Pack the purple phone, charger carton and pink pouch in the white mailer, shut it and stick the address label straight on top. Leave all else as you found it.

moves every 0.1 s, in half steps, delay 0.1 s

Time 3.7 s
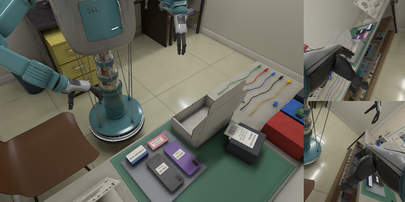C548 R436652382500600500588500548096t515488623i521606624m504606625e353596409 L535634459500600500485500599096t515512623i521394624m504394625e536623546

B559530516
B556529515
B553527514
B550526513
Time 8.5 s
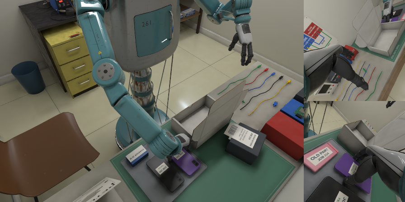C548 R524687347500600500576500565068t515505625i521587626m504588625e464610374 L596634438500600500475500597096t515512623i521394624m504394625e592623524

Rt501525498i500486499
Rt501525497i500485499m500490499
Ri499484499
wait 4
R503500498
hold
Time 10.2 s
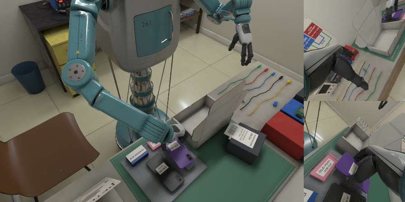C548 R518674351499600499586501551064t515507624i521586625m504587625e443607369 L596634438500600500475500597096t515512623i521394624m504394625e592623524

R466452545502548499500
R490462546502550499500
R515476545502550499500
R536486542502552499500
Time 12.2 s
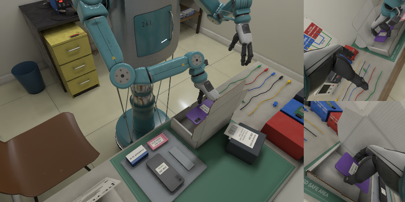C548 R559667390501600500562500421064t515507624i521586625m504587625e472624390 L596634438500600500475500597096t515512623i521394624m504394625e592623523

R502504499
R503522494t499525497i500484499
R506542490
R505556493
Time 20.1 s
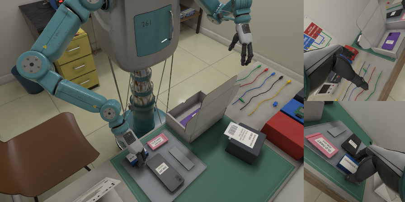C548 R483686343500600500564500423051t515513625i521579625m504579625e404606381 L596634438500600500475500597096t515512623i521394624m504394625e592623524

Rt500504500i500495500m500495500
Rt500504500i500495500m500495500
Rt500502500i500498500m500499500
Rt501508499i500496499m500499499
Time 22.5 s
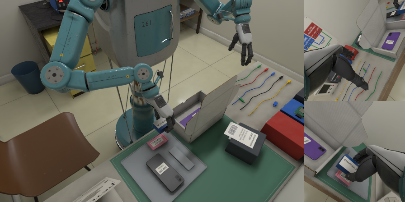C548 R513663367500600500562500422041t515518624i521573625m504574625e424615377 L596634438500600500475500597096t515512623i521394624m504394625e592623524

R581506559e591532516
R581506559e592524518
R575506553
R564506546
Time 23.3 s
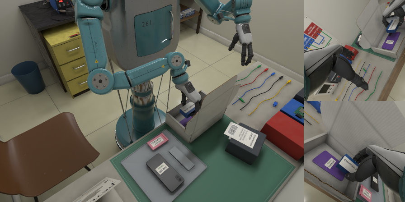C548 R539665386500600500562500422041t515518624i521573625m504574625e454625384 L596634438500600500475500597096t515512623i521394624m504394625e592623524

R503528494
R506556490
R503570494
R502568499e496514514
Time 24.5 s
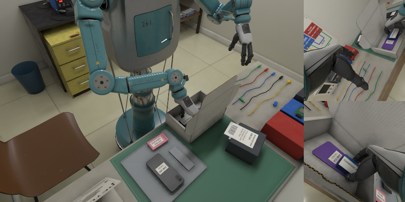C548 R540684385500600500562500422045t515515625i521575626m504576626e452629388 L596634438500600500475500597096t515512623i521394624m504394625e592623524

Rt500495500i500507500m500507500
hold
hold
hold
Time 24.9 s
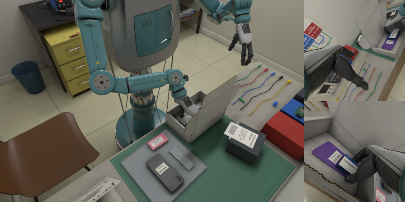C548 R540684385500600500562500422057t515510625i521582626m504583626e452629388 L596634438500600500475500597096t515512623i521394624m504394625e592623524

hold
R497470499
R492438498i500502500m500501500
R482418492
R469418486i500501500e475472466
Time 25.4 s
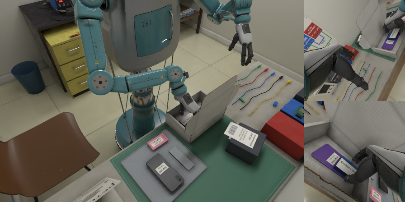C548 R539678384500600500562500422059t515510625i521583626m504583626e452628387 L596634438500600500475500597096t515512623i521394624m504394625e592623524

R443442471e449470465
R423474455e420472470
R416504447e409474479
R419522445501502502500e410474488
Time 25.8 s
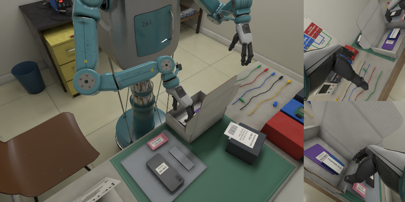C548 R528665378500600500562499422060t515510625i521584626m504584626e440622380 L596634438500600500475500597096t515512623i521394624m504394625e592623524

R426538444500504500500e419478496
R433548442500506500500e432480503
R444550447
R454542457500504500500
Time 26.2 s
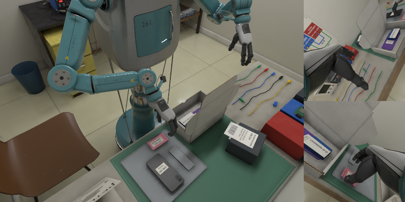C548 R511673366500600500560500420060t515510625i521584626m504584626e423617379 L596634438500600500475500597096t515512623i521394624m504394625e592623524

R474526476
hold
R499502498
hold
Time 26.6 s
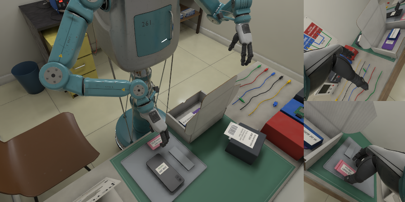C548 R505678361500600500559500419060t515510625i521584626m504584626e418616380 L596634438500600500475500597096t515512623i521394624m504394625e592623524

hold
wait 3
R500520500
R498540501500502500500
R499544503
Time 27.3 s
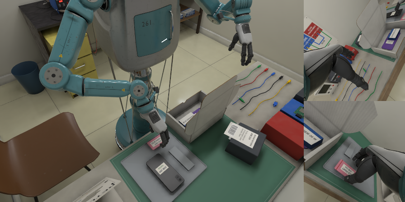C548 R505680360500600500559500419060t515510625i521584626m504584626e418616380 L596634438500600500475500597096t515512623i521394624m504394625e592623524

R501536502
R500522500
hold
hold
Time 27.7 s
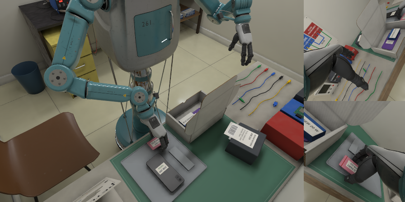C548 R505688361500600500558500419060t515510625i521584626m504584625e419620382 L596634438500600500475500597096t515512623i521394624m504394625e592623524

Rt501502500i500498500m501497500
Rt501504500i500495500m500495500
Rm500495500
Rt500504500i500495500m500495500
Rt500499500i500495500m500495500
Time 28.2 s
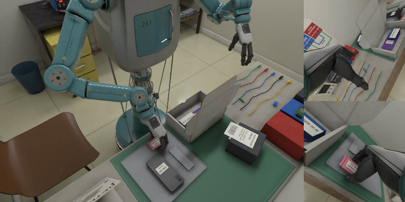C548 R505688361500600500558500419053t515512625i521580626m504580625e419620382 L596634438500600500475500597096t515512623i521394624m504394625e592623524

Ri500495500m500495500
Ri500495500m500495500
Ri500494500m500495500
Ri500494500m500495500
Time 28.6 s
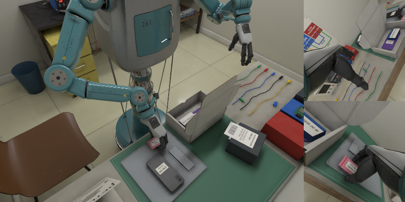C548 R505688361500600500558500419048t515511625i521574626m504574625e420620382 L596634438500600500475500597096t515512623i521394624m504394625e592623524

Ri500494500m500495500
Ri500494500m500495500
Ri500494500m500494500
Ri500498500m500497500
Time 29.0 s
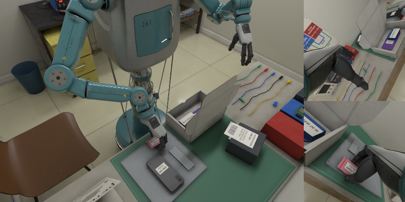C548 R505688361500600500558500419043t515510625i521568626m504568626e420620382 L596634438500600500475500597096t515512623i521394624m504394625e592623524

Rt500508499i500497499m500499499
Rt501514499i500494498m500499499
Rt501517498i500491497m500497498
Rt501514498m500495498
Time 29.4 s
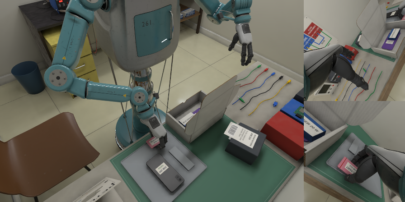C548 R505688361500600500558500419040t515513624i521567626m504568626e420620382 L596634438500600500475500597096t515512623i521394624m504394625e592623524

Rt500515498i499489497m500493498
hold
R500500500
hold
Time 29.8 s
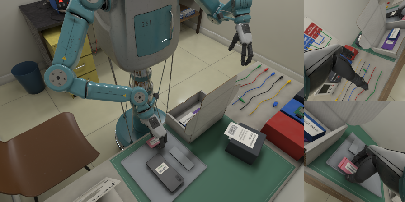C548 R505688361500600500558500419037t515514624i521566625m504566625e419620382 L596634438500600500475500597096t515512623i521394624m504394625e592623524

R500496500 Lt500498501i500502501m500503500
R501474502 Lt500492501i500508501m500508500
R505446504 Lt500489501i500511501m500512500
R516428516500496500500e504478479 Lt500488500i500513500m500512500
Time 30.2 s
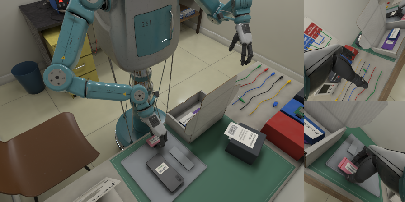C548 R505684361500600500558500419037t515514624i521565625m504566625e419619382 L596634438500600500475500597092t515507624i521400626m504399625e592623524

R531422528500494500500 Lt500488500i500511500m500512500
R547430540501494502500 Lt500488500i500511500m500512500
R559444549501494502500 Lt500493500i500511500m500512500
R569468555 Lt500491500i500505500m500502500
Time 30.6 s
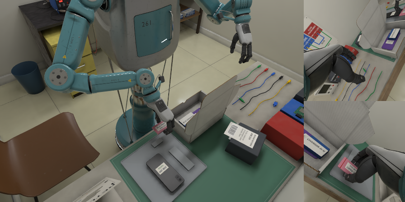C548 R513668368500600500561500421037t515514624i521565625m504566625e423616378 L596634438500600500475500597062t515492624i521415626m504415625e592623524

R575488558500498500500 Lt500499500i500501500m500501500
R578500559e588528516 Li500501500m500501500
R580504558e590522519 Lt500490499i500509499m500506499
R578506559e590522526 Lt500498500i500502500m500502500
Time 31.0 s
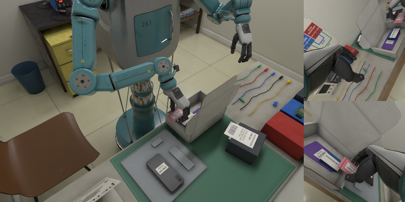C548 R529666380500600500562500422037t515514624i521565625m504566625e440623380 L596634438500600500475500597055t515489624i521419625m504418625e592623524

R578506559e586518533 Lt500493500i500504500m500503500
R578504559e586512536 Lt500502500i500497500m500500501
R578504559 Lt500502500i500498500
R573504554 Lm500499500
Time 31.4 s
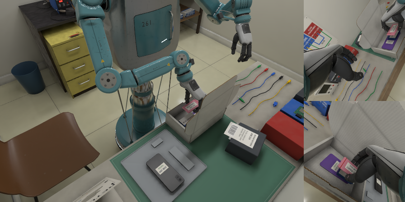C548 R547667393500600500562500422037t515514624i521565625m504566625e459626387 L596634438500600500475500597047t515484624i521423625m504421626e592623524

R565504548
R539502531
hold
R500500500
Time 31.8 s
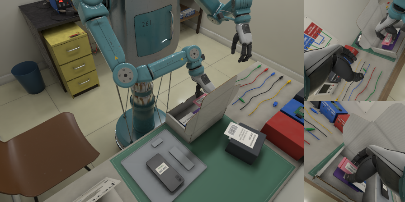C548 R558668401500600500562500422037t515514624i521565625m504566625e473627395 L596634438500600500475500597050t515486624i521421625m504420625e592623524

hold
hold
hold
hold
hold
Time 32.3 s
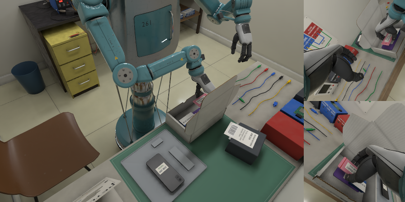C548 R558668401500600500562500422037t515514624i521565625m504566625e473627395 L596634438500600500475500597050t515486624i521421625m504420625e592623524

R507526491 L495492480490492494500t500494500i500506500m500506500
R512554484 L493482460480486489500t500488500i500511500m500511500
R506570487e499508510 L488478451477482488500t500495500i500502500m500501500
R501570495 L489478453477482488500t501486498i500508499m500504499
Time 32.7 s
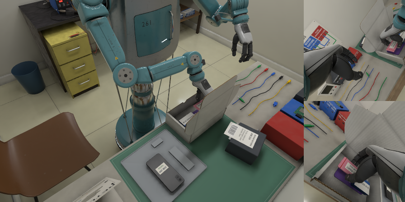C548 R559675399500600500562500422037t515514624i521565625m504566625e473628396 L595632433505599491468510594035t515478624i521429625m504428625e590625521

R502556499 L491476452474482487500t500499500i500504500m500504500
R500538500t501511499i500493499m501496499 L491478452474482487500t500498500m500505500
R500520500t500504500i500498500m500499500 L489480453476482486500t499503501i500499500m500501500
Rt500499500i500501500m500501500 L488480451476482486500t500489498i500507498m500502499
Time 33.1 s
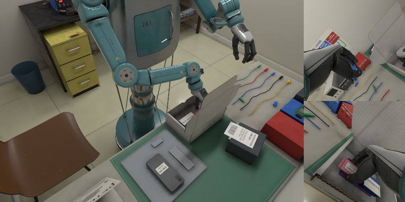C548 R559686398500600500562500422037t515513624i521565625m504566625e473630398 L594627422516595474457530585028t515474624i521433625m504431625e585631514

R498504501t500499500i500502500 L488480451476482486500t500499500i500501500m500502500
Rt500499500i500503500m500502500 L491480452474482487500t500496499i500503500m500502500
Rt500499500i500504500m500503500 L491480452474484487500t500505501i500497501
Rt500497500i500509500m500509500 L490482455477484488500
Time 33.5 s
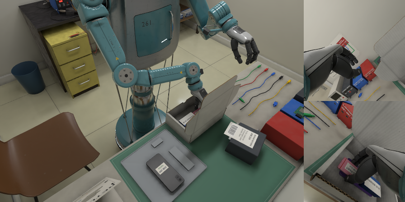C548 R559686398500600500562499422042t514510624i521566625m504567625e473630399 L591622411529587460450549571022t515470623i521435625m504432625e578636505

Rt501492500i500521500m500514500 L495488471486490492500
Ri500524500m500522500
Rt501497500i500522499m500520499
Rt500502500i500508499m501515499
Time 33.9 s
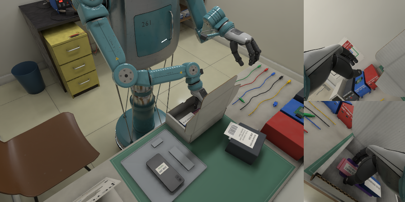C548 R559686398500600500562499422068t515503624i521588625m504584625e473630399 L591620405536582455449557564026t515473624i521433625m504433625e572639500

Rt500504500i500497500m500502500
Rt500505500i500493501m500495501
Ri500494501m500493501 L500500500
R500498500t500502500
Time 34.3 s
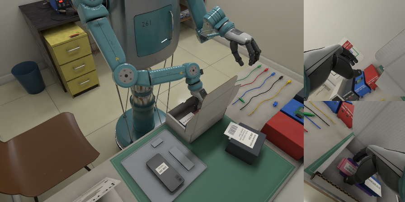C548 R559686398500600500562500422066t515507624i521588625m504589625e473630399 L591620405536582455449557564026t515474624i521433625m504433625e572639500

R500498500
Rm500499500
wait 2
R496466500
R490432499
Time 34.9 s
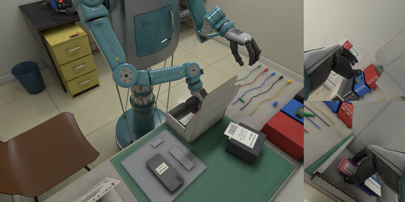C548 R559686398500600500562500422063t515508624i521586625m504586625e473630399 L591620405536582455449557564026t515474624i521433625m504433625e572639500

R482412492502500499500e487482466
R473406486504502495500t500502500i500497500m500497500e479480459 L495500496
R452418470508504490500t500508500i500492500m500492500e449486453 L476502475
R434436451512504484500t500512500i500488500m500488500e415492450 L452506449
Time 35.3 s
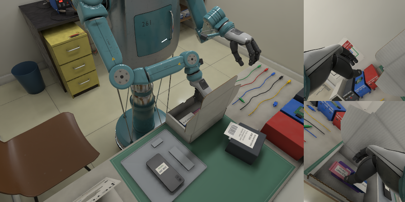C548 R555669397502600501562500421062t515509624i521585625m504585625e469627392 L590620405536582455449557564026t515474624i521433625m504433625e572639500

R420454438516506479500t500511500i500488500m500488500e389494453 L437506432e476498431
R415466434519508477500t500510500i500488500m500488500e376488462 L434508430e497484432
R416470431519508477500t500510500i500495500m500495500e369478470 L444514444e509480448
R417470430518508476500t500503500i500495500m500495500e369468477 L454520462e509484464
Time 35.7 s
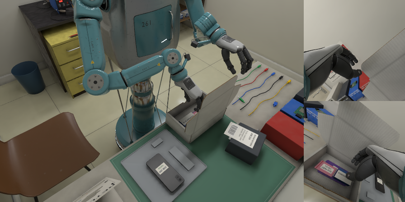C548 R540658386517598512558499419035t515521625i521571625m504571625e447625383 L578621392536582455449557564026t515474624i521433625m504433625e568638487

R424470429517508474500t500504500m500497500e374460486 L460524470e504488475
R433468425518508471500t500502499m500498499 L462524474t500497500i500502500m500502500e493496481
R451468424520508470500t500509498i500494499m500497499 L471518489t500495500i500505500m500504500
R465472423520510470500t500501500i500499500m500499500 L480510505m500504500
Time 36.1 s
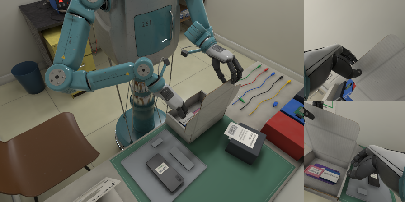C548 R524651371537590522553499415024t515527624i521566625m504566625e420617379 L569626385536582455449557564025t515473624i521433625m504433625e568636481

R477474425519512468500t500505499i500496499m500498500 L489504509i500502500m500501500
R488478428517510469500t500497501i500502501m500501501 Lt501491497i500506498m500503499
R513490446513508479500i500502500 Lt501484495i499510497m500505498
R535500468508506486500 Lt501487496i499508497m500504499
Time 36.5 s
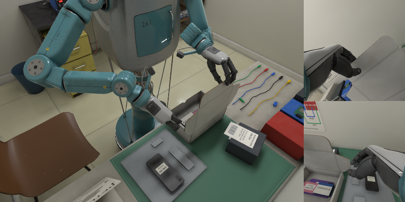C548 R519644355558576531547500412018t515531624i521563625m504564625e409609380 L566627386536582455449557564015t516467624i521438625m504436625e567637481

R531506489 Lt500494499i500504499
Lt499503502i500499501m500499501
Lt499505502
Lt499502501i500502500m500500501
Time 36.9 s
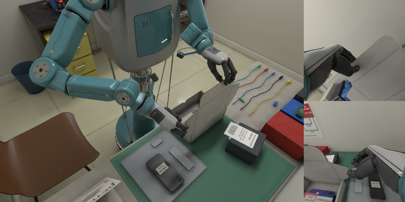C548 R525644351563571532545500411022t515528624i521565625m504565626e413612379 L566627386536582455449557564003t516459622i521442624m504440624e567637481

Lt501490496i500508497m500504499
Lt503479491i500515494m500508497
Lt503477488i499516492m500508496
Lt503477489i499517493m500507497
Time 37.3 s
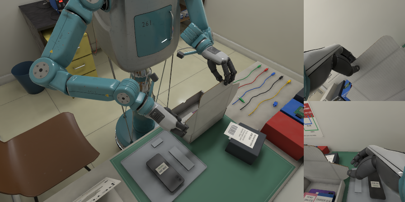C548 R525644351563571532545500411022t515528624i521565625m504565626e413612379 L566627386536582455449557564000t516458622i521444624m504443624e567637481

hold
Lt503479490m501507497
Lt502478489i497518492m501508497
Lt502477489
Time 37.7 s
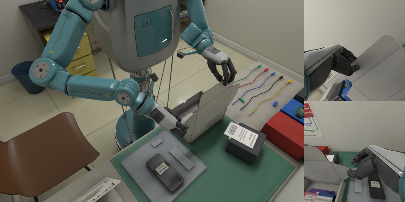C548 R525644351563571532545500411022t515528624i521565625m504565626e413612379 L566627386535582455449557564000t516457622i523445624m504443624e567637481

hold
hold
L495508507489500490500
L488516516477500481500
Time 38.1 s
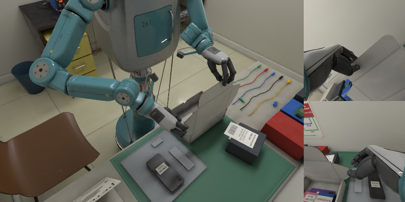C548 R524644351563571532545500411022t515528624i521565625m504565626e413612379 L566627386535582455449557564000t517458622i526446624m505444624e567637481

L486520520473500478500
L487522517473500478500i494518491
L488526516472500477500e502508543
L488528516472500477500
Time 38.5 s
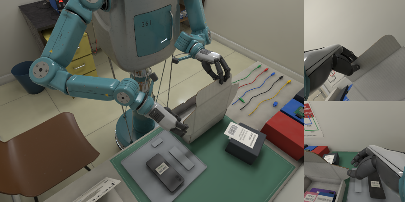C548 R524644351563571532545500411022t515528624i521565625m504565626e413612379 L564628389546566441458575551000t517457622i524445624m505444624e566640490

L493532516474500476500t504479489m500510495
R502500499 L493536516474500476500
L496540514473498478500
L498544513477500481500t503485493i502517493m500508496
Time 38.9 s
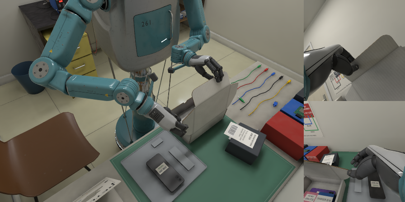C548 R524644351563571532545500411022t515528624i521565625m504565626e413612379 L560631392556543429473590534000t515455621i517443624m505443625e566641497

L499544510482500485500t501495498i501505498m500503499
L500538507487500489500t500501500i500499500m500499500
L501528506t500501500i500498500
L502518503t500502500i500499500m500498500
